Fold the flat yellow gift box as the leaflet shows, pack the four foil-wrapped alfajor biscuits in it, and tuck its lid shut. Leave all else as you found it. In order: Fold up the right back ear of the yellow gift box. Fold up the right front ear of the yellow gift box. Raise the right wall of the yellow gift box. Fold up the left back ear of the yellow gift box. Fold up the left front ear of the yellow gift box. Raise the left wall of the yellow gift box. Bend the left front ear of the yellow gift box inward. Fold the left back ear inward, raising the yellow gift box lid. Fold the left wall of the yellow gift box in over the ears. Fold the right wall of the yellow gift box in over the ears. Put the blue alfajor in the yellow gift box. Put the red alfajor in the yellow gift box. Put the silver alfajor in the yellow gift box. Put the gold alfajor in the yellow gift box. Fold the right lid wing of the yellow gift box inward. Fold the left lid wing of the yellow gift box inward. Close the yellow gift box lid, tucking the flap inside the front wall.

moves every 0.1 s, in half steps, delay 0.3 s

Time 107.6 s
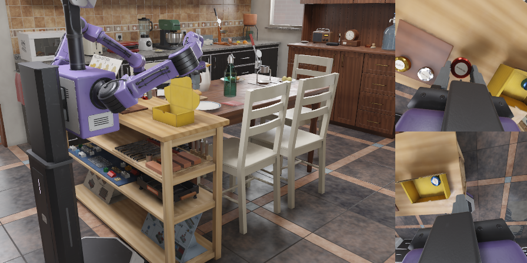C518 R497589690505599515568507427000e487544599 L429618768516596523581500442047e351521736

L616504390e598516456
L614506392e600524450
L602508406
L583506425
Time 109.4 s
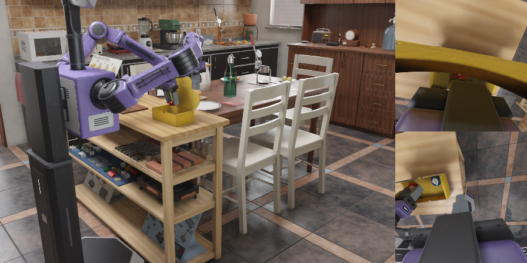C518 R497589690505599515568507427000e487544599 L467618733520596519568500427047e380527722

L502530502
L506562504
L506588506
L506594504
L504578504500500500500e530536507
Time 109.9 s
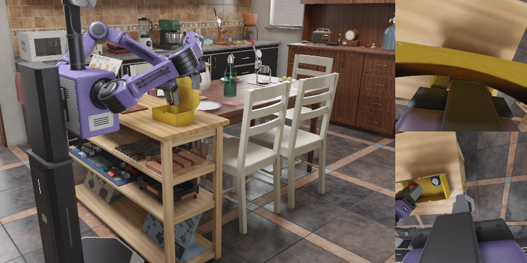C518 R497589690505599515568507427000e487544599 L467618733520596519568500427047e381527723

L500558500
L500532500
L498516500500500500508
hold
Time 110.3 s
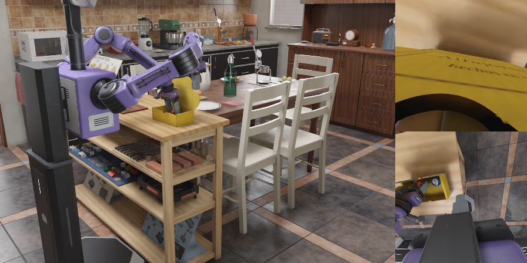C518 R497590691505599515568507427000e487544599 L468632734520596519568500427047e387533723

hold
hold
L500490500
L498448498
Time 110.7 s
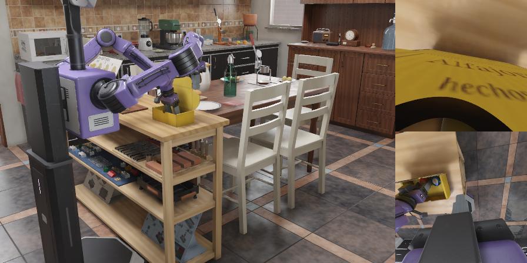C518 R497589690505599515568507427000e487544599 L468637734520596519568500427055e388535724

L492402498500500500503
L467380517498500502500
L440390540496500504506
L411428571494500506500e404462552
L392464592492500508503e399478566
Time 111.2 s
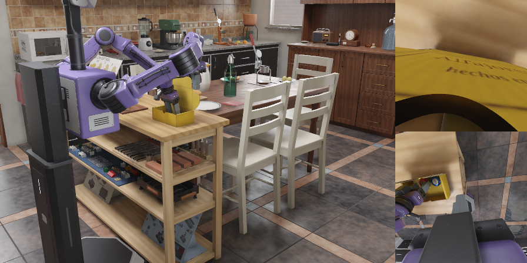C518 R497590691505599515568507427000e487544599 L468630734520596519568500427056e386532723

L380490603492500510500e397490570
L372502601494500510500e395496564
L364514591496500508500e390498554
L357522578e384500544
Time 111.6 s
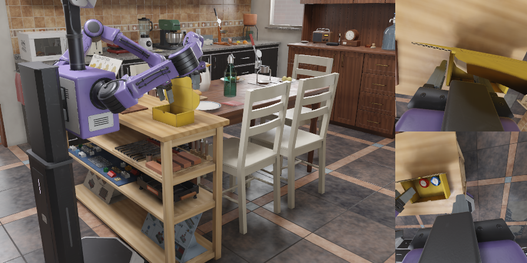C518 R497589690505599515568507427000e487544599 L453616745518597516568499427065e367524732

L351532568e381502535
L349534562e377508527
L348536560e375514521
L352536556e375520515
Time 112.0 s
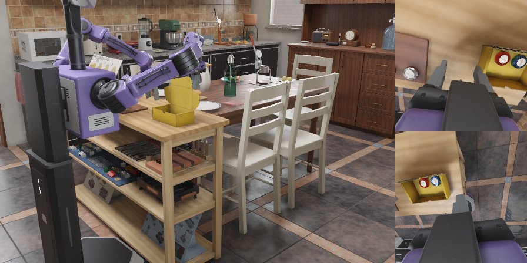C518 R497589690505599515568507427000e487544599 L432618759515598513568500427065e348524740

L370534549e392524510
L396528538
L433518523
hold
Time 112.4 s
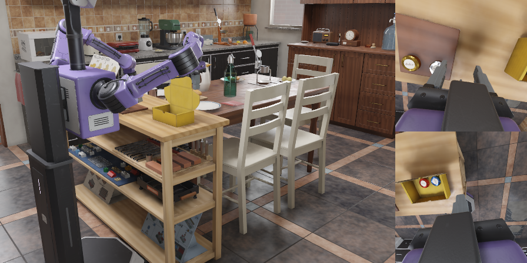C518 R497589691505599515568507427000e487544599 L410622767515598513568500427065e332526742

hold
hold
hold
hold
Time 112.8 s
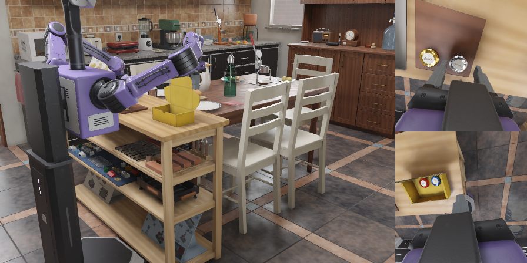C518 R497589691505599515568507427000e487544599 L397626772515598513568500427065e321529742

L498522502
L498542504
L496554504
L498546504
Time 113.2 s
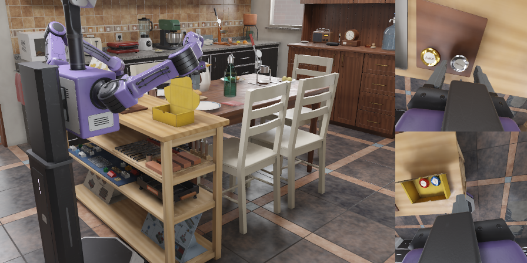C518 R497589690505599515568507427000e487544599 L397626772514598513568500427065e321529742

L498530502
L498514500500500500497e500510508
Le496508506
L500500498500500500497
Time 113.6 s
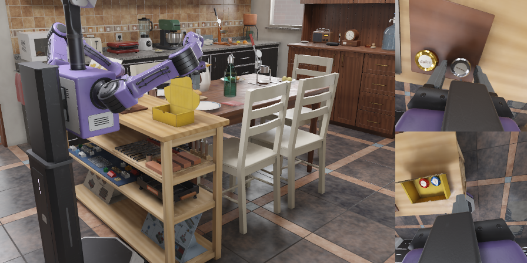C518 R497589691505599515568507427000e487544599 L396634773514598513568500427065e324530744

L500500500
L500500500500500500497
hold
L500500500500500500497
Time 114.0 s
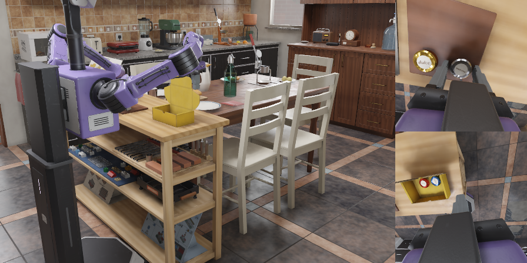C518 R497589691505599515568507427000e487544599 L396635773514598513568500427059e324531745

hold
L500500500500500500497
hold
L500500500500500500497
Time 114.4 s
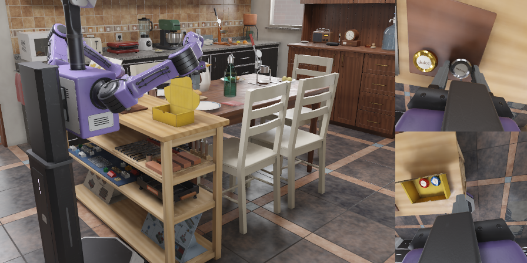C518 R497589690505599515568507427000e487544599 L396635773514598513568500427053e324531745

hold
L500500500500500500497
hold
L502492498500500500497
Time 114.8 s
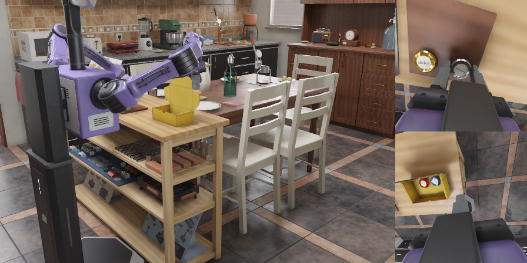C518 R497589690505599515568507427000e487544599 L396635773514598513568500427048e324531745

L520458491500500500497
L545424482500500500497
L583416467
L616432452500500500497e583470483
L638454441e613478486
L649466438e623486485
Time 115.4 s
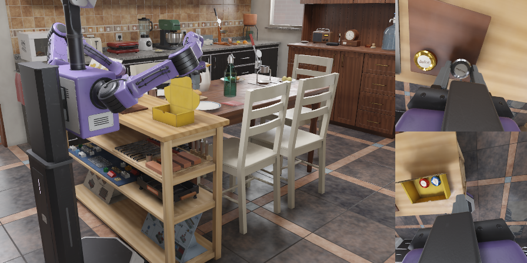C518 R497589691505599515568507427000e487544599 L399630772514598513568500427047e325529744

L651470432e627492477
L647474424e625498471
L638480409e618500461
L626488393e610502452
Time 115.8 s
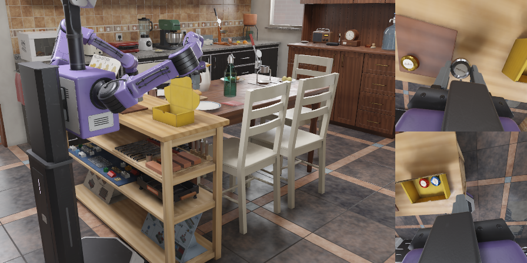C518 R497590691505599515568507427000e487544599 L422620763513598513568501427047e346524740

L611496378
L601502368
L593506364
L589506363e587514431
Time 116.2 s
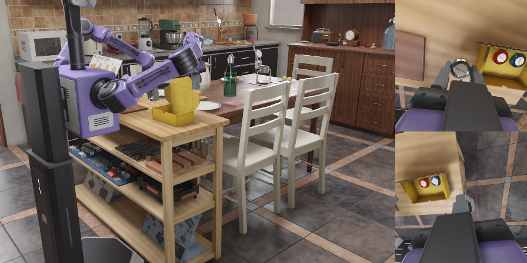C518 R497589690505599515568507427000e487544599 L442617751513598513568501427047e360524735

L577506381
L562506404
L538504439
hold
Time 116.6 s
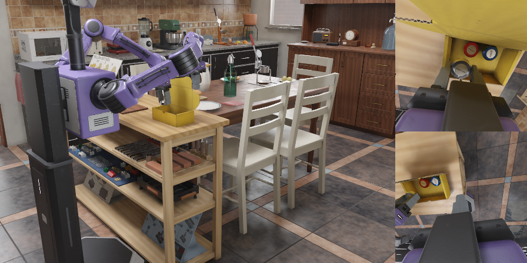C518 R497589690505599515568507427000e487544599 L460617727513598513568501427047e379526722

L506500490
hold
hold
hold
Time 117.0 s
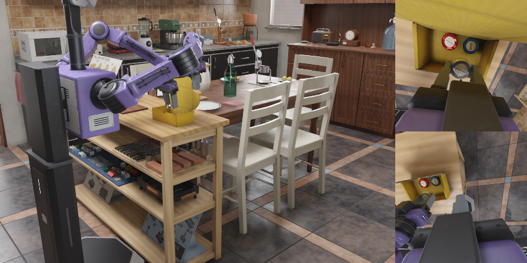C518 R497589690505599515568507427000e487544599 L466618717513598513568501427047e384527717

L500530502
L500560502
L500588502
L502592502
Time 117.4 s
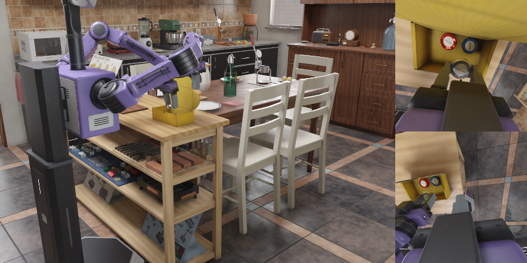C518 R497589690505599515568507427000e487544599 L466618717514598513568500427047e384527717

L500580502e528534505
L500558502
L498534500
L498516500500500500508
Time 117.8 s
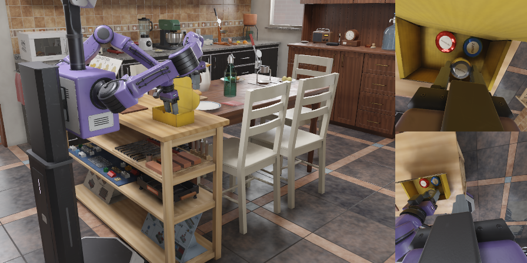C518 R497589691505599515568507427000e487544599 L467631718513598513568500427047e388531717

hold
hold
hold
L500490500
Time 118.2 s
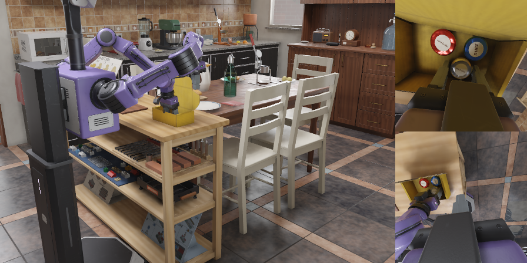C518 R497589690505599515568507427000e487544599 L466637718513598513568500427055e391535718

L500446500
L496396506500500500503
L479376533
L455390566500500500503e420450541
L430430603e411462563
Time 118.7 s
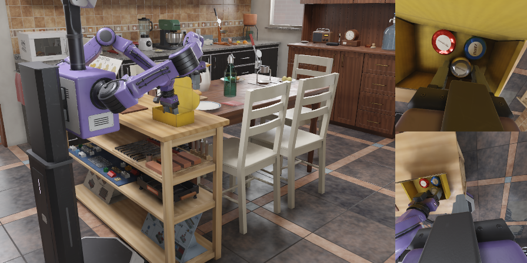C518 R497590691505599515568507427000e487544599 L467631718514598513568500427058e388532718

L415464627500500500503e407476574
L406488640
L402498642
L395502636500492502500
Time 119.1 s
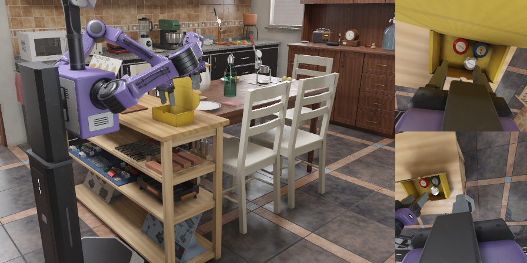C518 R497589690505599515568507427000e487544599 L457616731514598513568500427064e375524725

L385508628500484502500e404500550
L374514611500470502500e405496536
L366522597500460502503
L363524587500454500500
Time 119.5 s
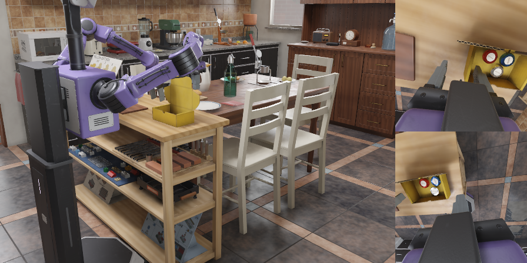C518 R497589690505599515568507427000e487544599 L441616753514598513570500429064e359524735

L361526581500450500500
L361526581500450502500e422492499
L361526579500450502500e428496499
L361526581500450502500e432500499
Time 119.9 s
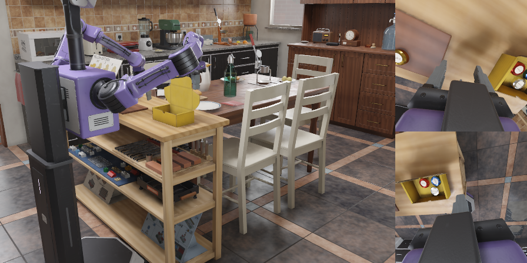C518 R497589691505599515568507427000e487544599 L422619766511598516583499444067e348523738

L363524579500452502500e438500498
L379522569500456502500e450502498
L402518556500464502500e462502499
L437512536
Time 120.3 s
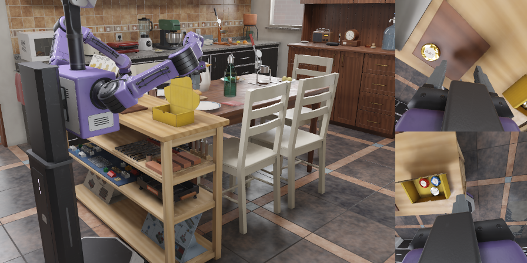C518 R497589691505599515568507427000e487544599 L400623779507598518595499469067e335522738

L467506519502488502500
hold
hold
hold
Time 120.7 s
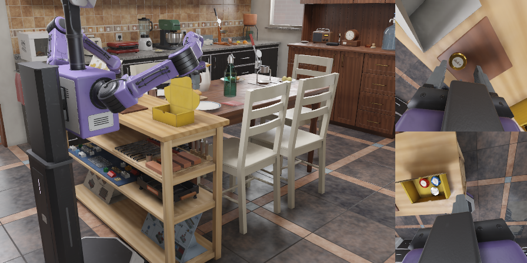C518 R497589691505599515568507427000e487544599 L384626787503598518599500486067e328522738

hold
L498522502
L498542502
L498552502
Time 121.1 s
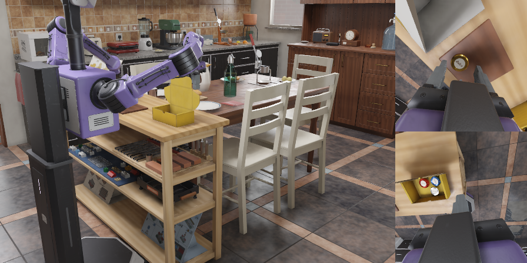C518 R497589690505599515568507427000e487544599 L384626788502598519599500488067e328522737

L500546504
L500530502
L500514500500500500497
hold
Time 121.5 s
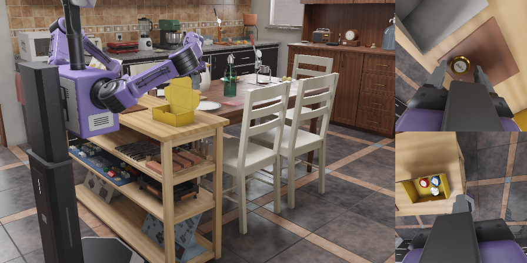C518 R497589691505599515568507427000e487544599 L384633788502598519599500488067e331524740

L500500500500500500497
hold
L500500500500500500497
hold
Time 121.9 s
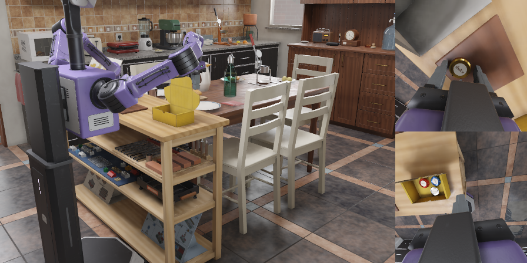C518 R497589690505599515568507427000e487544599 L384635788502598519599500488061e332524741

L500500500500500500497
hold
L500500500500500500497
hold
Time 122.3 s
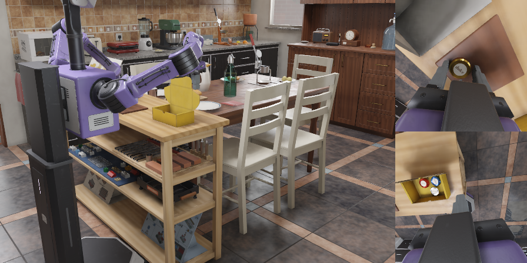C518 R497589691505599515568507427000e487544599 L384635788502598519599500488055e333524741

L500500500500500500497
hold
L500498500500500500497
hold
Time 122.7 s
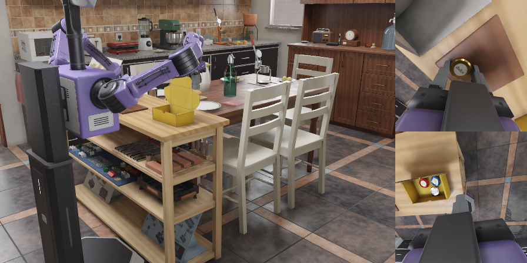C518 R497589691505599515568507427000e487544599 L384635788502598519599500488050e333524741

L502492498500502500497e490502500
L521460487500508500497e482492487
L547426472500516498497e483482477
L582420451500528498497e503478476
L611436434500538500500e531484487
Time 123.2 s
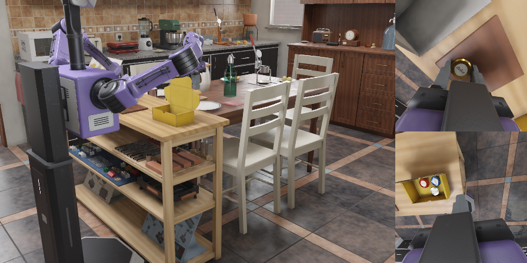C518 R497589691505599515568507427000e487544599 L384634788502598519599501487048e332524741

L629460423500546502497e554494498
L637474419500548502500e566500503
L639480417500550500500
L639480415498550498500
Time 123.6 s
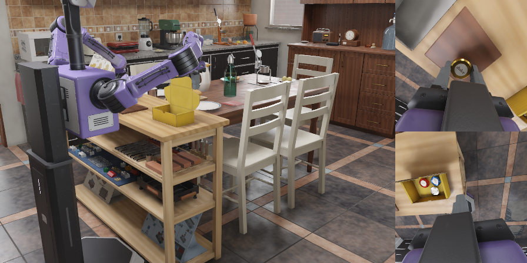C518 R497589690505599515568507427000e487544599 L400622779506598518595500469047e334521738

L639478413498550498500
L640480409498548498500e584516497
L634484399500542498500e587514487
L625492385500534498500e589512475
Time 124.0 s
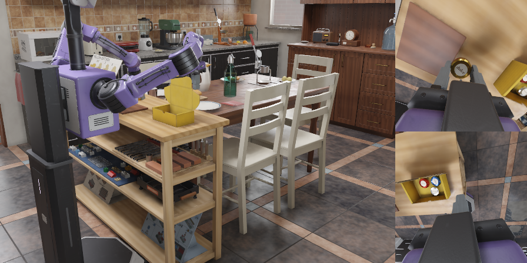C518 R497589691505599515568507427000e487544599 L420619768509598516585501447047e344522738

L609498368500522498500e592504456
L596504360e590500443
L577508371
L560508394
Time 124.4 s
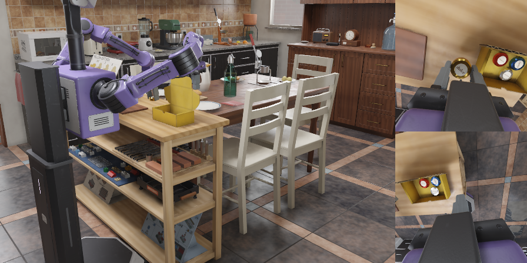C518 R497590691505599515568507427000e487544599 L441617752513598514570501429047e358524736

L537506431
hold
hold
hold
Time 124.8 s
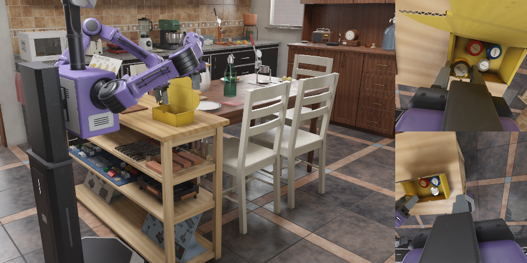C518 R497589690505599515568507427000e487544599 L454618732513598514568501427047e372523727

hold
hold
L500532500
L500562502
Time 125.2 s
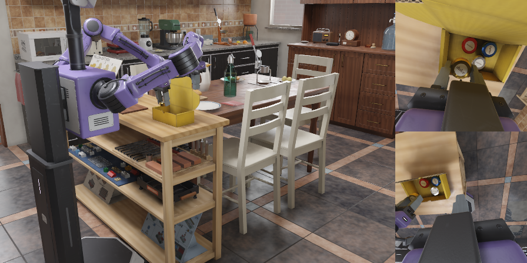C518 R497589691505599515568507427000e487544599 L455618729514598513568500427047e374523725

L500590502e536532507
L500592502
L500578500
L498558500
L498532500
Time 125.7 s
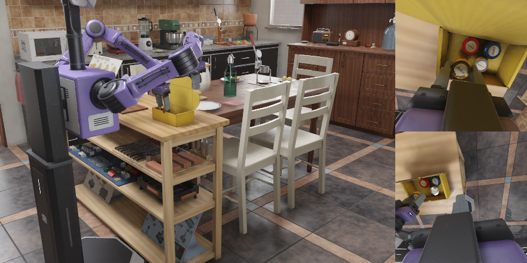C518 R497589690505599515568507427000e487544599 L455625729514598513568500427047e377526725

L500516500500500500508
hold
L500502500
hold
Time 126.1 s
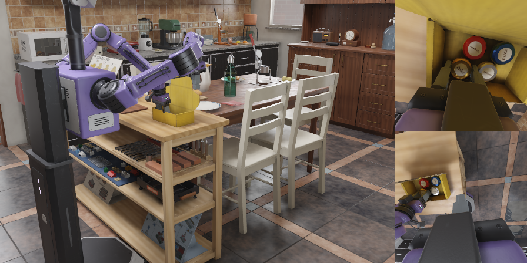C518 R497589690505599515568507427000e487544599 L455636729514598513568500427047e382530726

L498492500
L500454500
R498494506 L498412502500502500497
R495472532496500498500 L492382512498514502500e437464520
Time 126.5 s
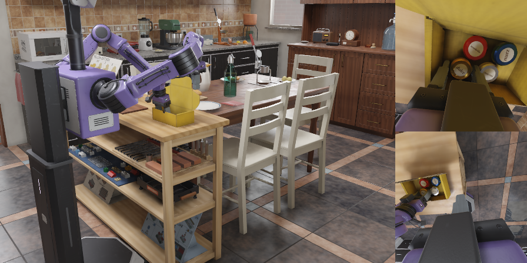C518 R497589690505599515568507427000e487544599 L455637729514598513568500427055e382531725

R488448562494500494500 L481378523498530504497e424472539
R478434591492500492500 L468400547496552506497e417496567
R472436607492500492500 L457426566494572508497e417516583
R462454615 L449448578494586510497e418534591
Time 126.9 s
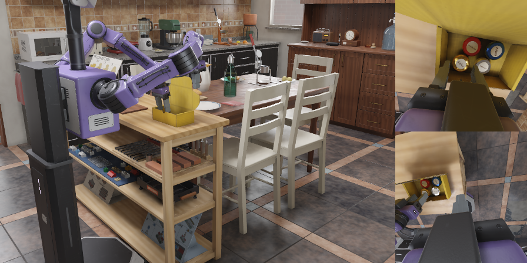C518 R497587692506599514568506427000e486544601 L455624730514598512566500424051e377526726

R453472616 L447460580494592510497e425544585
R445492616500500498500 L447464580494594510497e435548576
R444504612 L451466578494592510497e448550562
R448508600 L467470579496592504497e464552553
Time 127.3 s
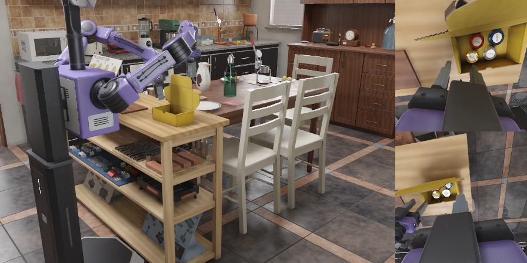C518 R491577712509599509568500427000e477537624 L447610742513599503525499403045e360529741

R457508580 L489478576496592498497
R474506551 L519486569496592490497
R489504524 L542492560497590486497
L552496548497578484497
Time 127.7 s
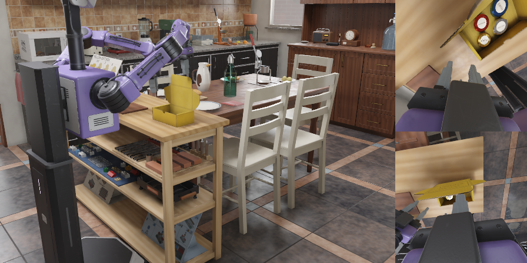C518 R483578727510599509568500427000e470538638 L441606753509599495480497402039e354535748

R502500500 L549498538497564486497
L533500523498540490497
L516500513500520494497
hold
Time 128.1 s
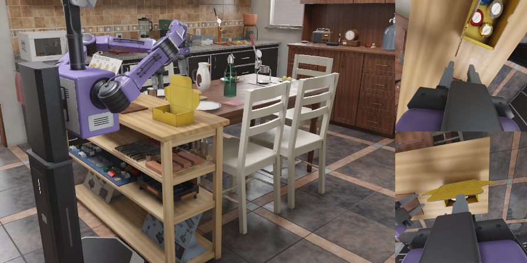C518 R481578731510599510568500427000e466540644 L447604763512598486433498426033e358545753

hold
hold
hold
hold
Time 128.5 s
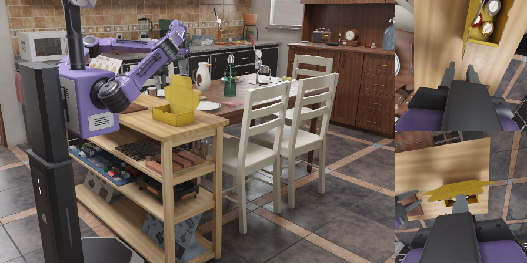C518 R481578732510599510568500427000e466540644 L449604765514598485427500432030e360547754

R500510502 L512506488498500500496
R502520502 L523514477498500502493
R504526504 L529518469
R506524502 L527516473498500502494e526512495
R504516502 L519510483
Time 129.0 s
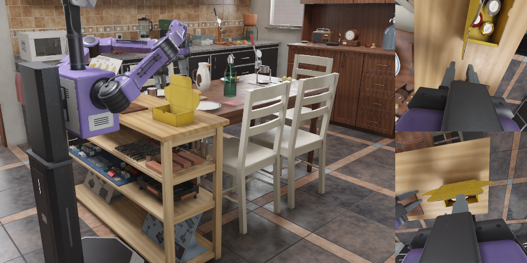C518 R481579732510599510568500427000e466540644 L449604765514598485427500432026e360547754

L508504492498500500494
L504502498500500500500
L502502500500500500496
L502502500
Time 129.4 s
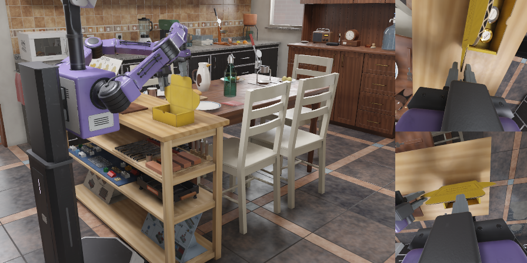C518 R481581732510599510568501427000e467541644 L454607760513598484427498432017e365548753

L502500500500500500497
hold
R500510500
R492510492
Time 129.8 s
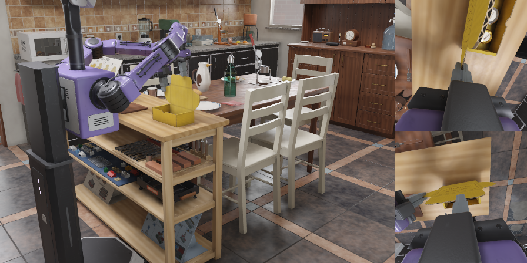C518 R481581732510599510568500427000e467541644 L454607760513598484427498432005e365549753

R481510483
R473512475 L502500500500500500504
R467516471e517488467
R465522469e521492465
